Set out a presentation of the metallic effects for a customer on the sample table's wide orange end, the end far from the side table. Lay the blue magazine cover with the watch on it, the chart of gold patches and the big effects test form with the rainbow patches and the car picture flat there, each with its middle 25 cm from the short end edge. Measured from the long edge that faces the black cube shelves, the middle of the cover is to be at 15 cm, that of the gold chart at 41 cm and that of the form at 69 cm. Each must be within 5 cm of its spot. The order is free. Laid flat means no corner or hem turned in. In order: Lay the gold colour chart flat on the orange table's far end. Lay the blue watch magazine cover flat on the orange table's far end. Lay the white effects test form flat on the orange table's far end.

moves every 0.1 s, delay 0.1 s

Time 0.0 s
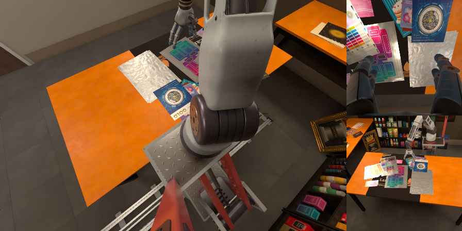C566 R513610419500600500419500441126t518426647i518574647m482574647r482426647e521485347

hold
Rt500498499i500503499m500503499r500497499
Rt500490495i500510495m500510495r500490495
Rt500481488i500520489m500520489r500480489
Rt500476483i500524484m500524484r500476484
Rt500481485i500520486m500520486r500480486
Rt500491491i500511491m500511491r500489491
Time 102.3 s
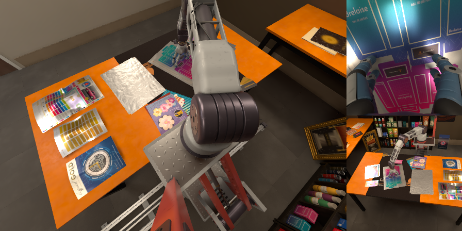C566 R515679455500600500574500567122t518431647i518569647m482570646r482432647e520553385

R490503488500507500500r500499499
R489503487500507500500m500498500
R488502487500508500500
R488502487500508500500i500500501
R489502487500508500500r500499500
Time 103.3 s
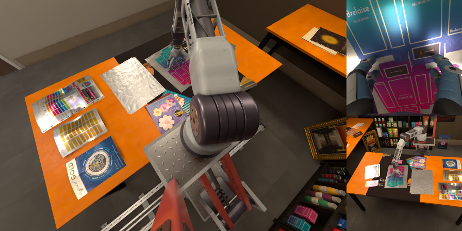C566 R506679446500600500586500551123t518431647i518570647m482568647r482430646e514546383

Ri500499500m500501500r500501500
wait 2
R500489500
R500477500
R500464500
R500459500
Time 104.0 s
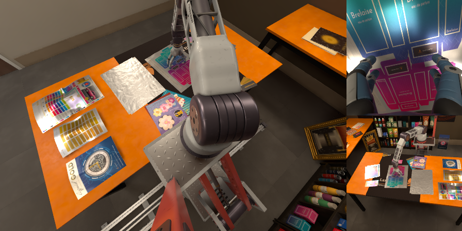C566 R506673446500600500586500551122t518431647i518569647m482569647r482431646e515539381

R500451499
R498449496
R493450489500499499500
R488455481500498499500
R482462471500497500500
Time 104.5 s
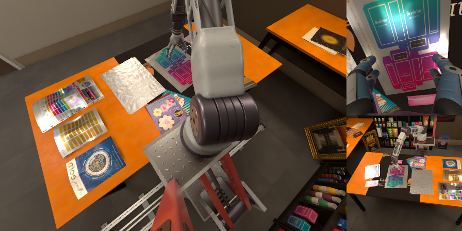C566 R505651444500600500586500551122t518431647i518569647m482569647r482431646e514523375

R479470463499497500500
R475477459499497500500
R475480458499496500500
R476482460499496500500
R478484464499497500500
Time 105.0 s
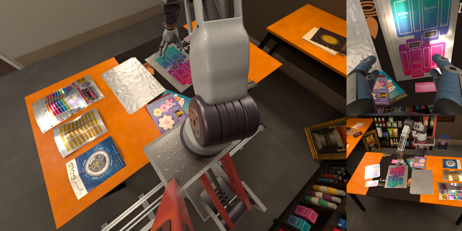C566 R495636427500600500583500556122t518431647i518569647m482569647r482431646e509504363

R482487470500498500500
R486489476500498500500
R491493485
hold
hold
